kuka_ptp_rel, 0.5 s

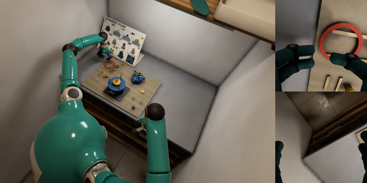R joints -5 140 77 104 -39 104 154, 325 -180 358, 0 0 -100, 0 100 0, 126, tips 0 -75 146, 12 74 147, -12 74 147. L joints 94 101 -86 65 -69 79 -70, 454 648 65, 1 -1 -100, 60 -80 1, 22, tips 0 22 129, 12 -17 130, -12 -18 130. Torso joints 400. Base. Camera 72 -377 1145, 36 45 -82, 87 -49 11

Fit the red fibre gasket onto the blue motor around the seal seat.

L: PTP_REL {A1 -3.59, A2 -1.28, A3 -0.85, A4 0.15, A5 1.50, A6 -4.42, A7 -0.25}
L: GRIP(19.7)
L: SET_thumb({thumb_x 0.0, thumb_y -1.5, thumb_z 1.0})
L: SET_index({index_x 0.0, index_y -1.9, index_z 2.0})
L: SET_middle({middle_x 0.0, middle_y -2.2, middle_z 1.8})
